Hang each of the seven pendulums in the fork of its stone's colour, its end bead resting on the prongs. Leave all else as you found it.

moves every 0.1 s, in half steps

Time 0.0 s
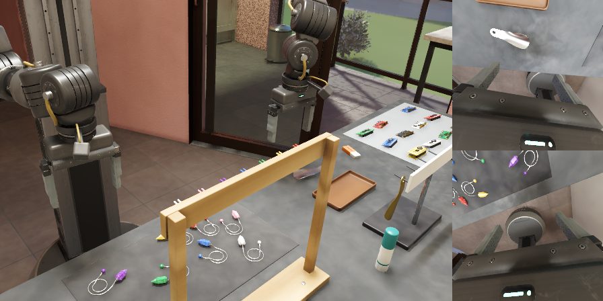C529 R437622415500600500418500442110e381583465 L545624490500600500418500442110e545530545

hold
R500506500 L500506500
R500520500e500518500 L500520500e500518500
R500536500e500536500 L500536500e500536500
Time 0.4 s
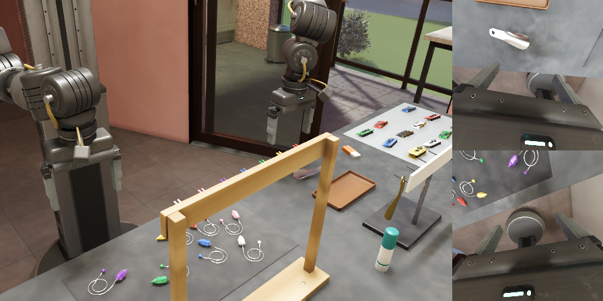C529 R437625415500600500418500442110e380584465 L545627490500600500418500442110e545531545

R500546500e500548500 L500546500e500548500
R500544500e500546500 L500544500e500546502
R500534500e500540500 L500534500e502538502
L500516500
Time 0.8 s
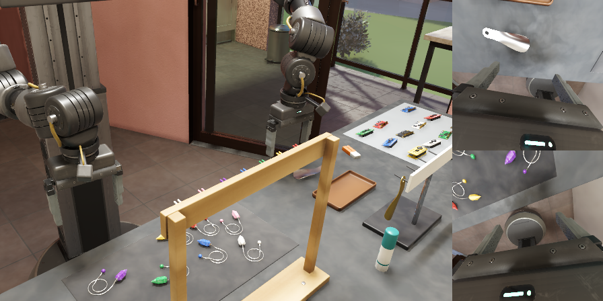C529 R437633415500600500418500442110e380593465 L545635490500600500418500442110e545540545

R500504500
R500500500
hold
hold
hold
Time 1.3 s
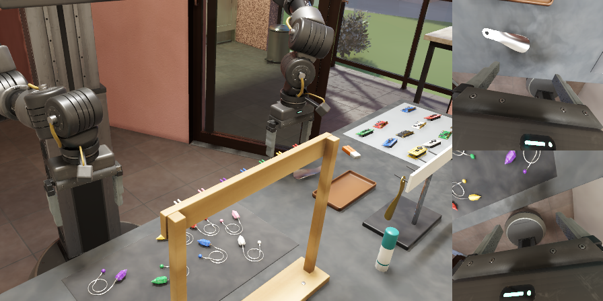C529 R438633415500600500418500442110e380594465 L545635490500600500418500442110e545540545

B500500503
B499500511
B497500524
L500500504 B496500537
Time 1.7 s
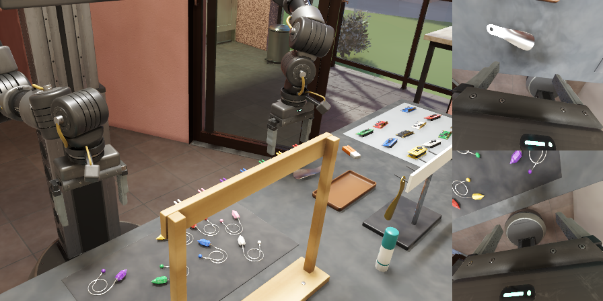C529 R441633416500600500420500440110e383594465 L546635495500600500420500440110e544540550

R502498504 B495500548
R502498504 L501500506 B495500558
B494500567
B493499573
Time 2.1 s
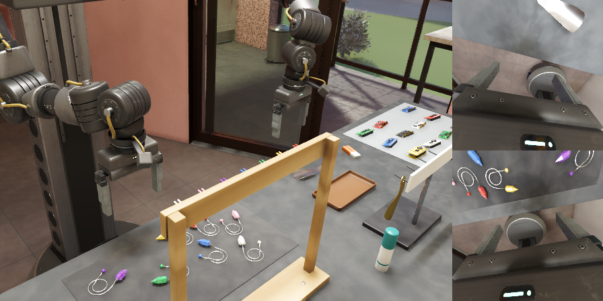C529 R460633428500600500431500427110e394594466 L550635523500600500431500427110e539540577

R500500502 B492499576
L498498502 B492499578
R500498502 B492499578
B492499576
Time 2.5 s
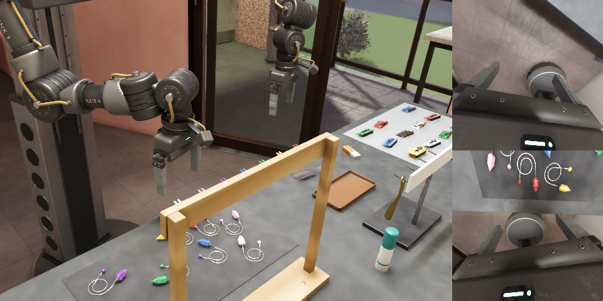C529 R481633448500600500449500414110e408594470 L548635562500600500449500414110e525540611

B493500572
B494500564
L500500498 B494500556
B495500547
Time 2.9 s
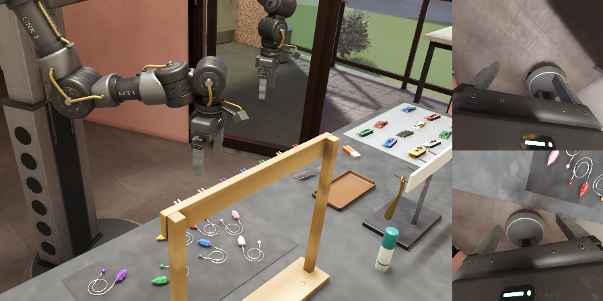C529 R496633469500600500467500406110e420594476 L539635593500600500467500406110e506540637

R498500498 L500500498 B497500535
R498500496 B498500523
L502500496
R499502494 L501500494
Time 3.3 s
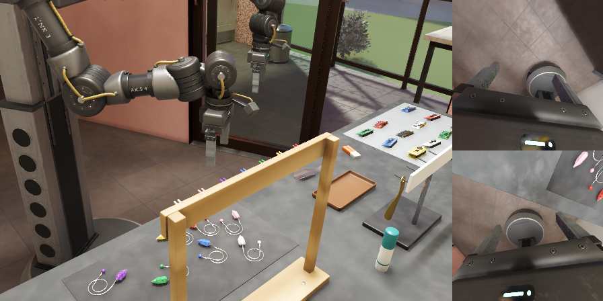C529 R500633477500600500474500403110e424594479 L534635605500600500474500403110e498540646

hold
hold
hold
hold
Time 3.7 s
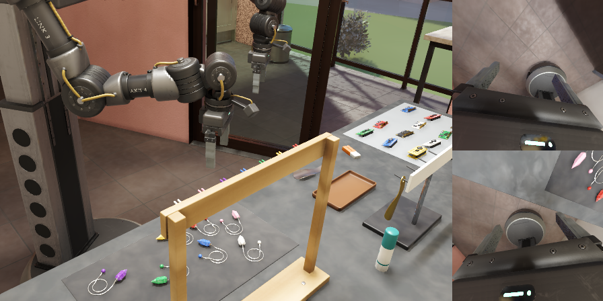C529 R500633476500600500474500403110e424594479 L534635604500600500474500403110e499541645

R499502492500502498460
R498504480500506498460
R495508462500512496460
R493512446497518494500
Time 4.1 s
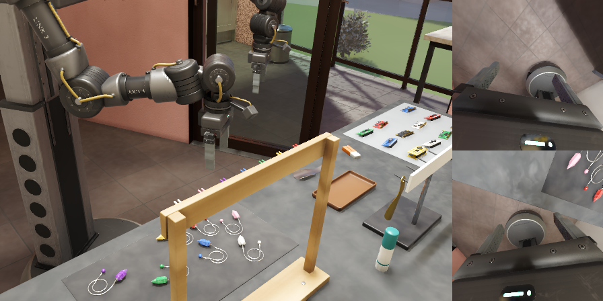C529 R499634473501600500470500405095e422594478 L534635604500600500474500403110e499541645

R491520426495524492460
R490522411495528490460
R487526399495530488460
R489526397493528487467
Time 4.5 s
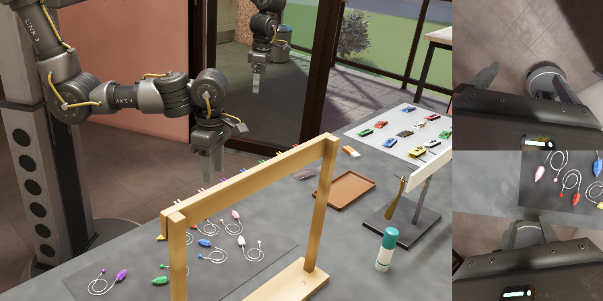C529 R497638456507600496453500412039e418596471 L534635604500600500474500403110e499541645

R487526405493528489500
R490522417493530489500
R492520436493526491500
R494516452493522493500 L500500500
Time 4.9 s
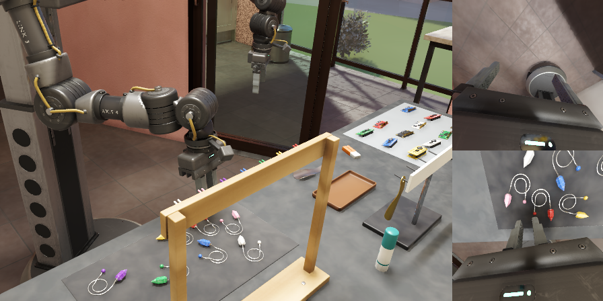C529 R496643439513599490437500422020e413596465 L534635604500600500474500403110e499541645

R496512474496514496500
R497506488498510498500
hold
R500500500
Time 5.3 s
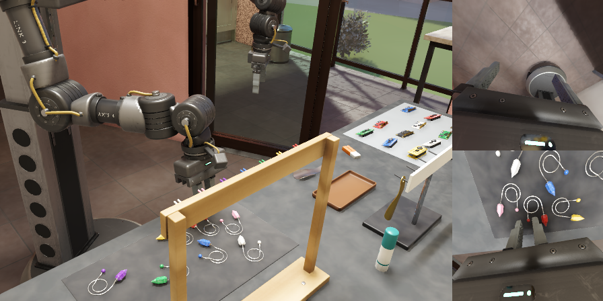C529 R495644436514598487431500427020e412596463 L534635604500600500474500403110e499541645

hold
hold
R500512500
R500524498
R500532498
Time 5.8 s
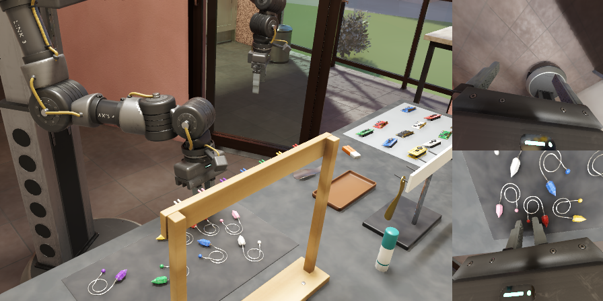C529 R495647436514598487431500427020e412596463 L534635604500600500474500403110e499541645

R502530498
R500524500
R500518500
hold
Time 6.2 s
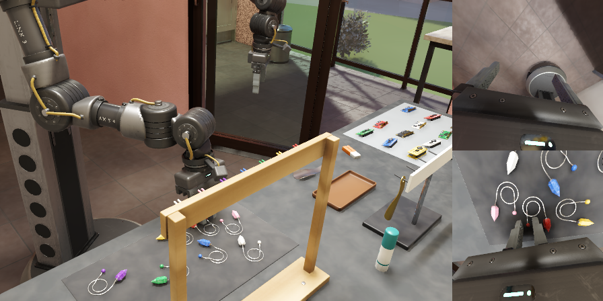C529 R495652435514598487431500427020e412596463 L534635604500600500474500403110e499541645

R500504500
R500504500498500500480
hold
hold
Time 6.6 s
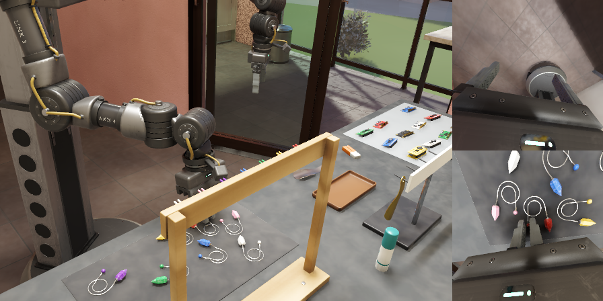C529 R496652436515598486432500427007e412596463 L534635604500600500474500403110e499541645

R496504496500502500500
hold
R498504498
hold
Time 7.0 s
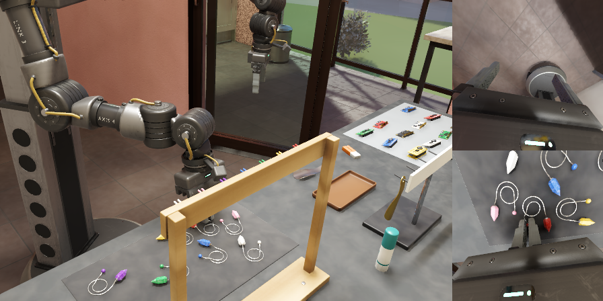C529 R495652436515598486431500428006e412596463 L534635604500600500474500403110e499541645

hold
R500494498
R498480498
R495450494495500494500
R489426491491500491500
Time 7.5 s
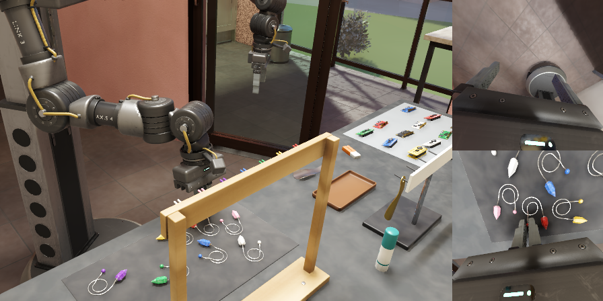C529 R495646435517597484431500428006e411597462 L534635603500600500474500403110e499541645

R483404488485500485500
R476394484482500484500
R474388482480502482500
R474388482480502480500
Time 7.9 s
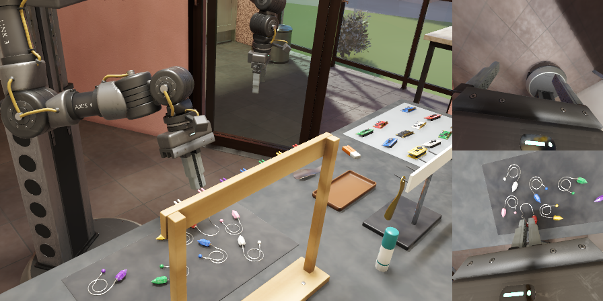C529 R490624432528592472430499428006e402596453 L534635604500600500474500403110e499541645

R481386486478502480500
R485386489480500480500
R491386493480500480500e499462418
R498388496480500480500e511462427
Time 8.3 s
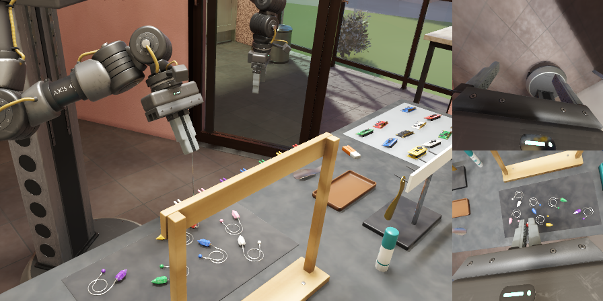C529 R487602430540582460430499429006e397590436 L534635604500600500474500403110e499541645

R507390493478502482500e528458433
R519394488480502482500e539460446
R534412479484502483500
R548434472489500489500
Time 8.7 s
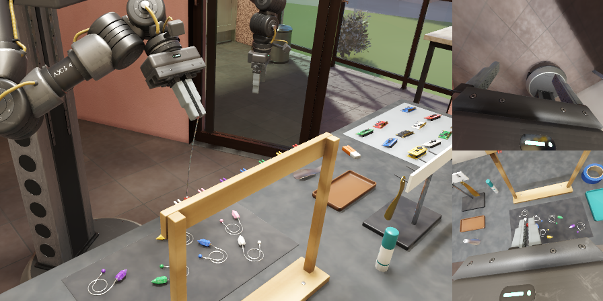C529 R492583427549571449429499430006e404583425 L534635604500600500474500403110e499541645

R563462460493500495500
R576482453498500496500
R585494446
R591498444500502498500
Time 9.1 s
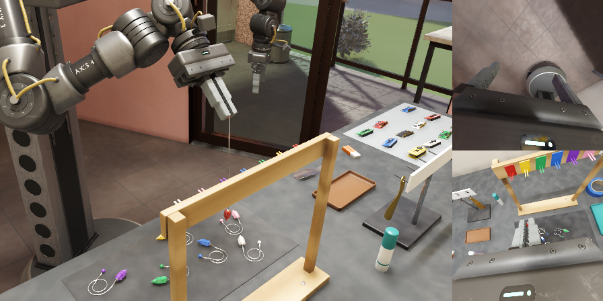C529 R507579418550570448429499430006e414580426 L534635604500600500474500403110e499541645

R587498444
R580498449
R566498458502500498500
R553498467
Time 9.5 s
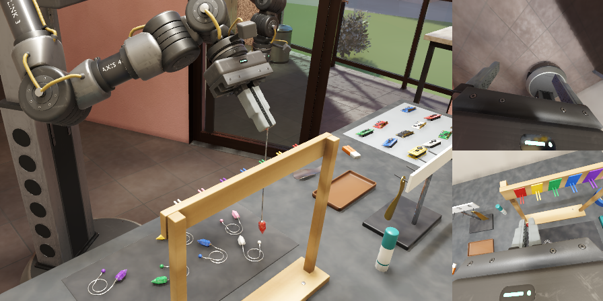C529 R522579408549570448428500431006e426577428 L534635604500600500474500403110e499541645

R534500479
R519500486
R507500493
R504500498
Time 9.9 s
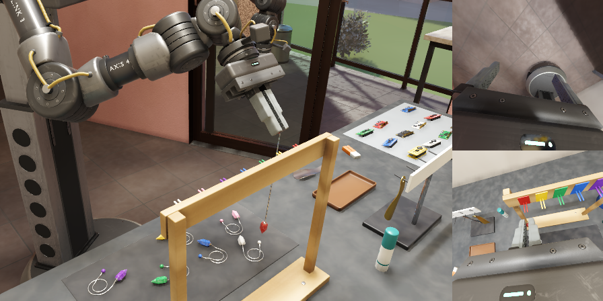C529 R526579406550570448428500431006e429575428 L534635604500600500474500403110e499541645

R502500500
hold
hold
hold
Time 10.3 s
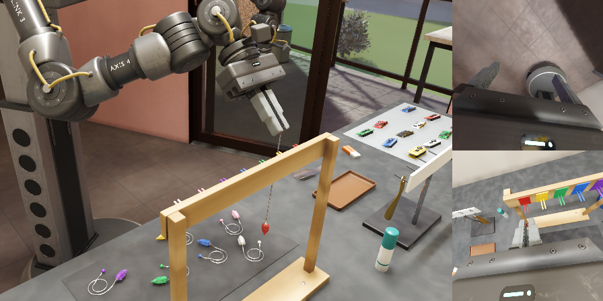C529 R526579406550570448428500431006e429575428 L534635604500600500474500403110e499541645

R504500496
R507500489500502500500
R513500485
R515500485500502500500
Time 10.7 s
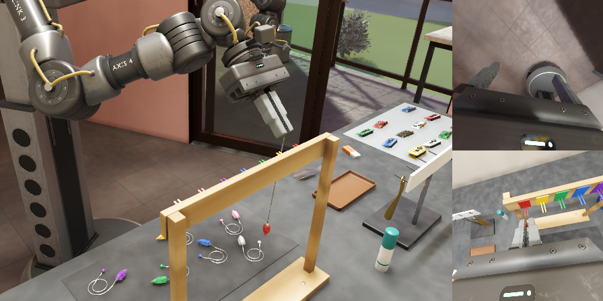C529 R528579403549570448427500431006e430574428 L534635604500600500474500403110e499541645

R513502487
R511502487500502500500
R511500485
R512498483
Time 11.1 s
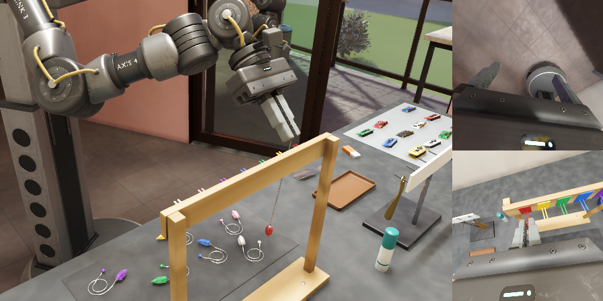C529 R531580400548570447426500432006e433573428 L534635604500600500474500403110e499541645

R515500485
R515500485
R515502487
R511502489
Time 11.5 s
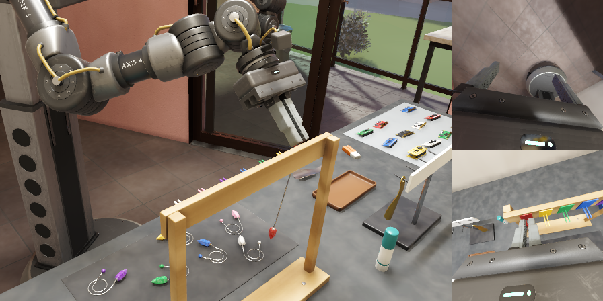C529 R534580398548570447426500432006e435571428 L534635604500600500474500403110e499541645

R508502495
R502502498
R500502500
hold
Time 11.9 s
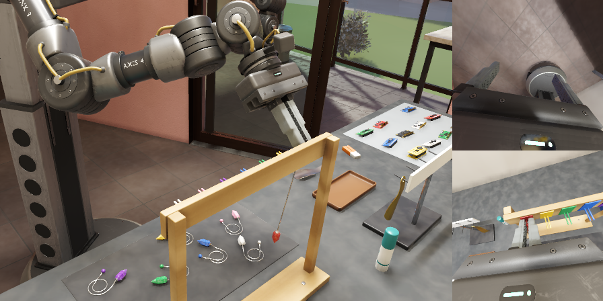C529 R534580397549570447426500432006e435571428 L534635604500600500474500403110e499541645

hold
hold
R500500500500500500515
hold
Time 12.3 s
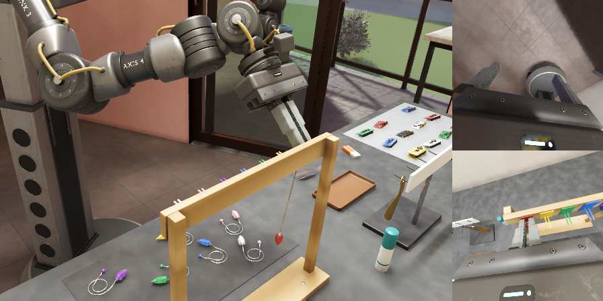C529 R534581397548570447426500432007e435571428 L534635604500600500474500403110e499541645

hold
hold
hold
hold
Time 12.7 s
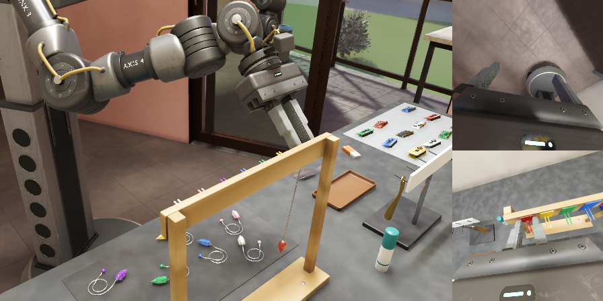C529 R534580397548570447426500432021e435571428 L534635604500600500474500403110e499541645

hold
hold
hold
hold
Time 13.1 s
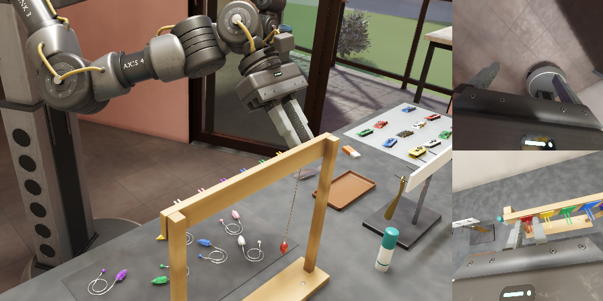C529 R534580397548570447426500432021e435571428 L534635604500600500474500403110e499541645

hold
hold
hold
hold
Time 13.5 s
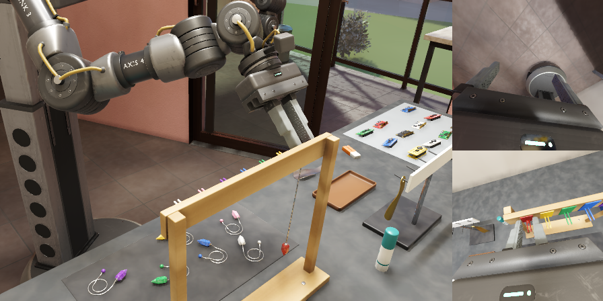C529 R534580397548570447426500432021e435571428 L534635604500600500474500403110e499541645

hold
hold
hold
hold
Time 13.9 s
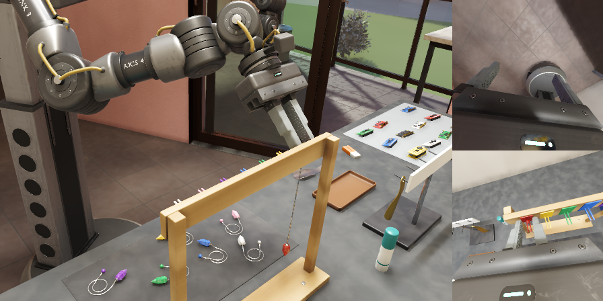C529 R534580397548570447426500432021e435571428 L534635604500600500474500403110e499541645

hold
hold
hold
hold
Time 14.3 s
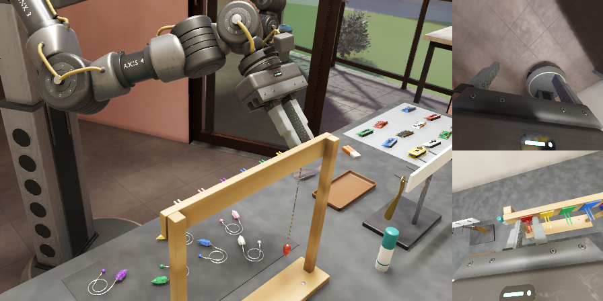C529 R534580397548570447426500432021e435571428 L534635604500600500474500403110e499541645

R493498507
R484498518
R470496529
R465496535498498500500
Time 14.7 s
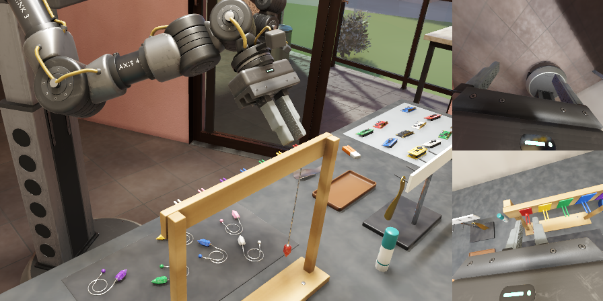C529 R531580401549570447427500432021e433572428 L534635604500600500474500403110e499541645

R463506531498492504500
R466518523497486510500
R465536513499480516500
R459552510500476522500
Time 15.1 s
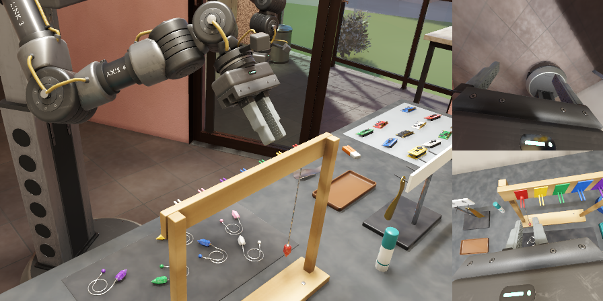C529 R523585405549573452435494425021e428578431 L534635604500600500474500403110e499541645

R449568509502472524500
R441578509504470526500
R437582510506470526500
R437584512506470526500
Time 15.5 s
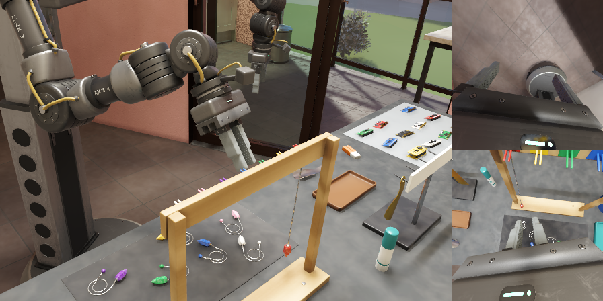C529 R512600407544582464454487412021e422588445 L534635604500600500474500403110e499541645

R437584512506470526500
R435584512508470523500
R437582510508470523500
R435584510510468521500
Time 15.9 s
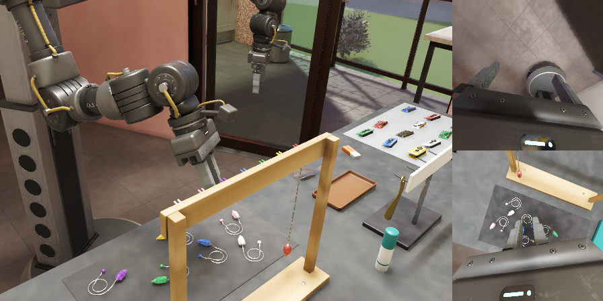C529 R499617409536590477476486404021e418594459 L534635604500600500474500403110e499541645

R435582510510468521500
R435584512512468521500
R441582511512468519500
R445580511514468517500
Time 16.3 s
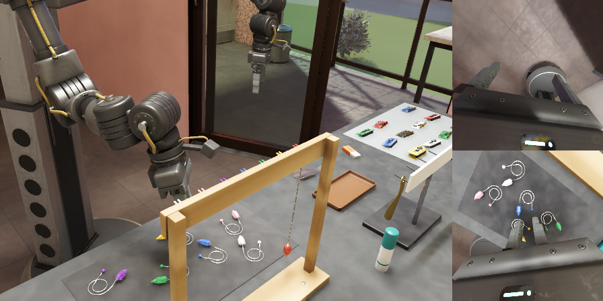C529 R486634412528596493500492400021e418595467 L534635604500600500474500403110e499541645

R455568508511470515500
R466556505509474513500
R480538502507482509500
R490522501505490506500
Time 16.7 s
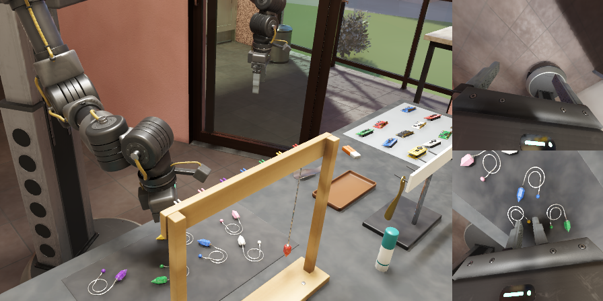C529 R480644413520598503516499401021e419595467 L534635604500600500474500403110e499541645

R498508500502494502500
R500504500
hold
hold
hold
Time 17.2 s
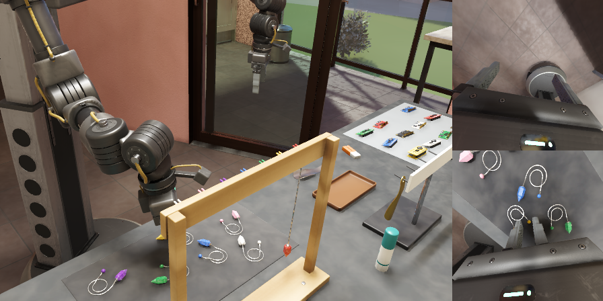C529 R480645413520598504518500402021e419595466 L534635604500600500474500403110e499541645

R500508498
R500518498
R500528498
R500530498
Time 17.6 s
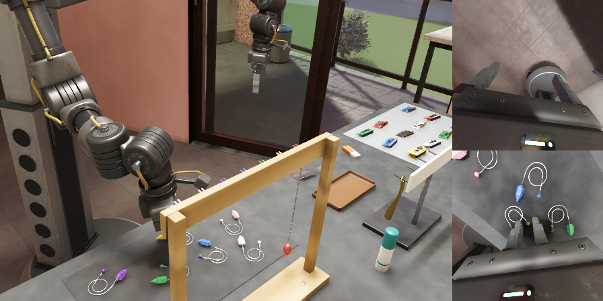C529 R480649412520598503518500402021e417595464 L534635604500600500474500403110e499541645

R500524498
R500516498
R500508500
hold
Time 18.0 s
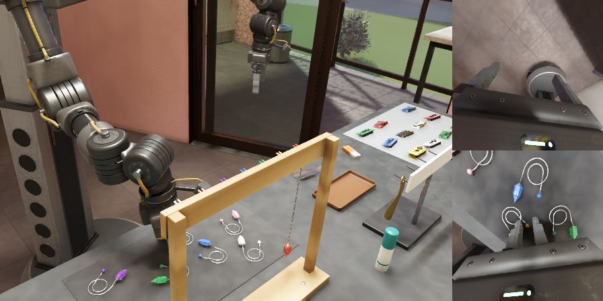C529 R480652412520598503518500402021e416595462 L534635604500600500474500403110e499541645

hold
R500500502500500500479
hold
hold
hold
